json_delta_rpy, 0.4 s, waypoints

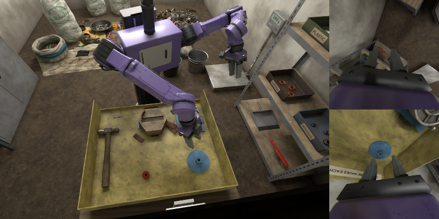R 654 -67 120, 36 15 -92, -39 92 -1, 43. L 457 296 187, 42 5 -91, -91 6 -42, 35. Base. Camera 835 -302 756, -50 25 -83, 45 89 0

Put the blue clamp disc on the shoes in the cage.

{"right": {"position": {"x": 31.3, "y": -11.2, "z": -28.6}, "rotation": {"roll": 1.3, "pitch": -1.8, "yaw": -7.6}}, "left": {"position": {"x": -0.1, "y": 0.0, "z": 0.0}}}
